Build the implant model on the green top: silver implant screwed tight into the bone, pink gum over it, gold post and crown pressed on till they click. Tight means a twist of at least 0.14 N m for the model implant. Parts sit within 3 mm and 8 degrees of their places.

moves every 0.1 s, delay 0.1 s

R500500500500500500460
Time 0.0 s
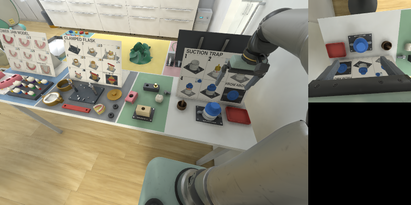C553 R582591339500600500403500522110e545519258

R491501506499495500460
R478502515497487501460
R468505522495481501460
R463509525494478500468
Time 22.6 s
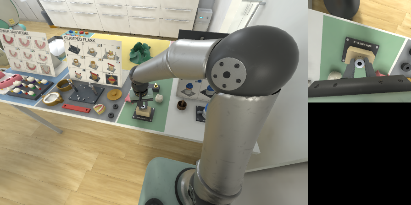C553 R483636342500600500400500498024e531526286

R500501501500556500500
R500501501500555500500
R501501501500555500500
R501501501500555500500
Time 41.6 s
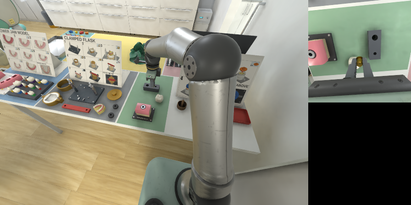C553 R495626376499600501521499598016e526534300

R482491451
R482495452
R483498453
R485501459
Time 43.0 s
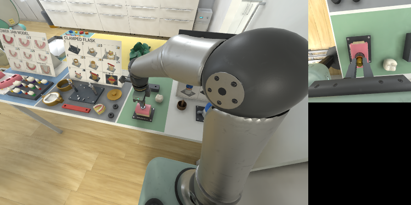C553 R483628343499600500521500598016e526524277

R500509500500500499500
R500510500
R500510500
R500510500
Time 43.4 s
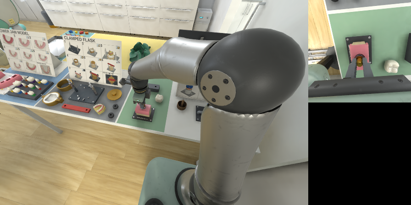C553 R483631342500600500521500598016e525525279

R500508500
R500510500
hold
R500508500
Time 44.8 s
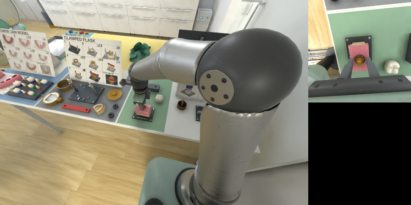C553 R483632343500600500521500598036e525525279

R501481501
R509476509500501500500
R521480523500503500500
R529490532500504500500
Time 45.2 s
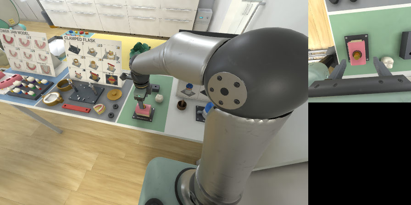C553 R486624346500600500522500597073e527524277

R532499536500504500500
R532509536500504500500
R531517534500504500500
R526522529500504500500
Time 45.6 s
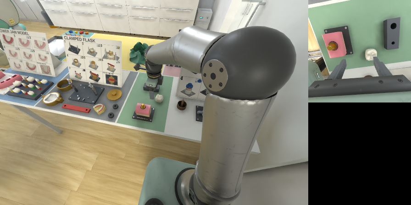C553 R500625361500600500529500596073e528526284

R518526520500503500500
R510525511501502500500
R504521504
R501513501
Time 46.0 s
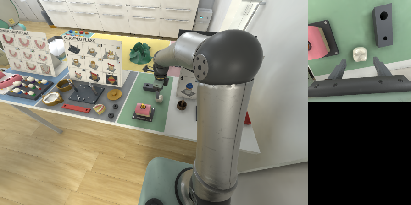C553 R507636369500600500532500595073e528531294

R500505501
R500501500
hold
hold
R499509500500501499500
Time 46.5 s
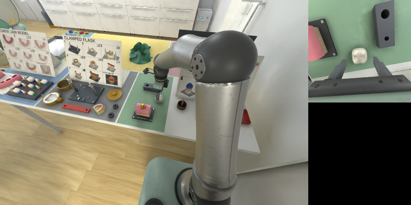C553 R507638369500600501532500595073e528531295

R499519500499501499500e500506510
R500523500499501500500
R501521499
R499516499
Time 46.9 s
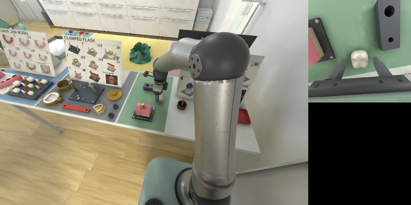C553 R507645369500600500534500594073e528534299

R500511500
R500506500
hold
R500499500
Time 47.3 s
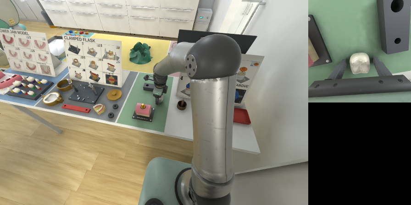C553 R507650369500600500534500594073e527535302

R501499500500500500463
hold
hold
hold
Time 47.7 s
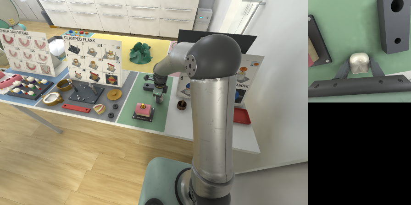C553 R507650369500600500534500594049e527535301

hold
hold
R499484500500499500500
R497467497
R491457489500498500500
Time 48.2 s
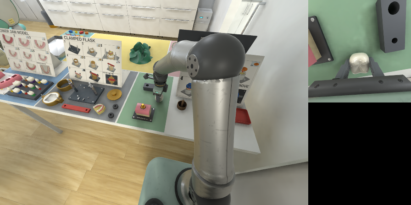C553 R507645369500600500533500594049e527534300

R484456482500496500500
R477460475500496499500
R472467469499496499500
R469474466499496500500
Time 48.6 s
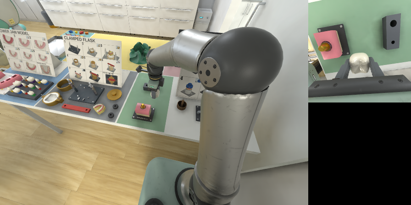C553 R498627360501600500528500596049e528527287

R469481465500496500500
R471490468500497500500
R477498474499498500500
R487508485499498500500
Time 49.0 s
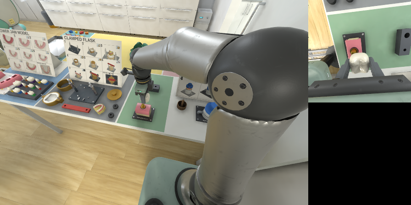C553 R485620345501600500523500597049e528523276

R495513494
R499510499
hold
hold
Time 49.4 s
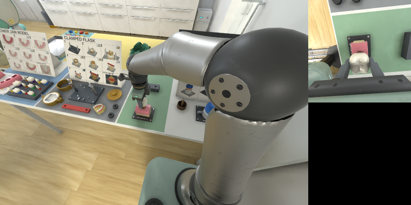C553 R483624342501600499522500598049e527523276

R500503501
R500506501501500500500
R500509501
R500510500
R500511500
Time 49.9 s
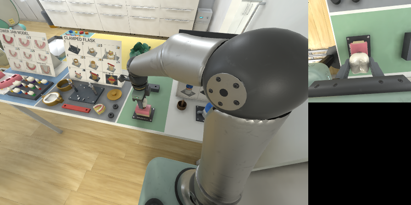C553 R483627343501600500522499598049e526524277

R500511500
R500509500
R500506500
R500506500
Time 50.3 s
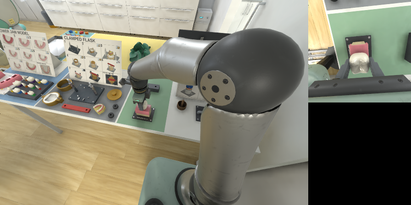C553 R483631343501600500522500598049e525525279

R500507500
hold
R500506500
R500502500
R500498500
R500497500
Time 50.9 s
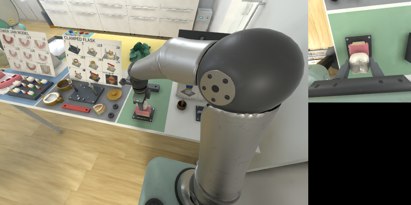C553 R483631342501600500522500598049e525525279

hold
hold
R500497500500500500520
hold
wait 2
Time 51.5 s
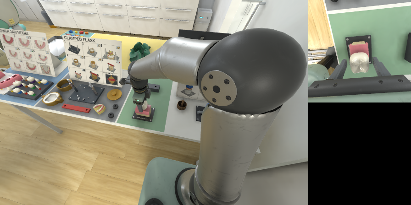C553 R483630342501600500522500598069e525524278

R500494500
R500481500
R500470500
R500463500
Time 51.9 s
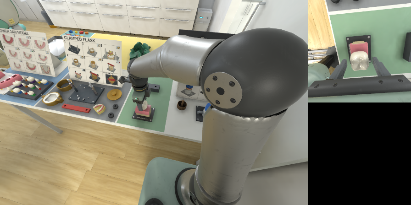C553 R483626342501600500522500598069e526524276

R500462501
R500467500
R500478500
R500490500
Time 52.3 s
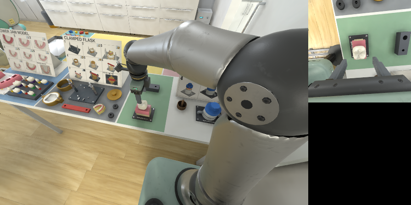C553 R483610343501600500522500598069e529522271

R500498500
hold
hold
hold
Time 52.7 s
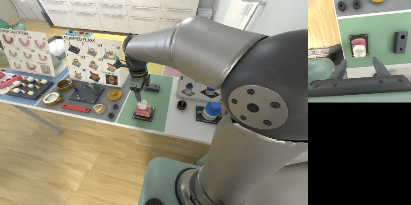C553 R483608343501600500522500598069e529522270

hold
hold
hold
hold
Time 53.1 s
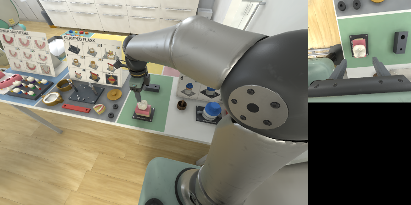C553 R483608343501600500522500598069e529522270

hold
hold
hold
hold
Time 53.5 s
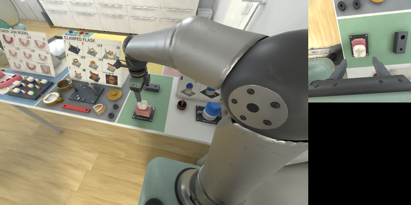C553 R483608343501600500522500598069e529522270

done
